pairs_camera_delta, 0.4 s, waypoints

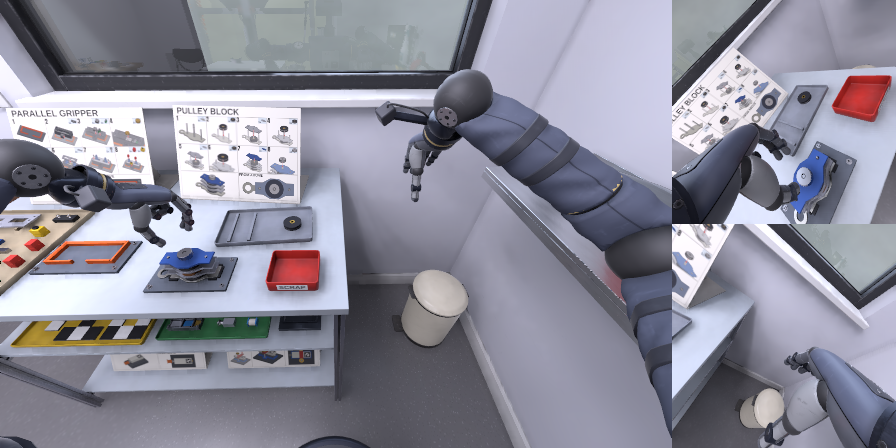R 172 -97 542, 0 75 66, 11 -66 74, 96, tips 15 -12 123, 21 106 124, 4 106 125, -13 107 122, -28 104 102. L -342 18 501, 1 75 66, -47 59 -66, 40, tips 15 -19 124, 24 -74 125, 6 -74 125, -10 -40 66, -22 -39 59. Base. Camera 490, 0 -75 -66

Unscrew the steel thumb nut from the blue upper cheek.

L: position x=-2 y=+51 z=+43 grip=+1 thumb thumb_x=+0 thumb_y=+1 thumb_z=+0 index index_x=+0 index_y=+0 index_z=+0 middle middle_x=+0 middle_y=+0 middle_z=+0 ring ring_x=+0 ring_y=+0 ring_z=+0 little little_x=+0 little_y=+0 little_z=+0 | base forward=+0 left=+0 turn_left=+0.0
